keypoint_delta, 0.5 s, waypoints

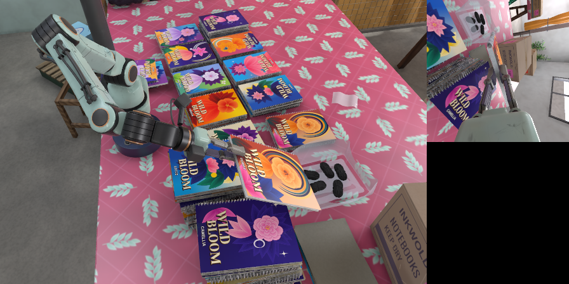R 34 501 397, 82 55 15, 54 -84 10, 7. Camera 847, -1 76 65, 100 2 0

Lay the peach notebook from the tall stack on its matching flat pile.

R609551655504493503496505501
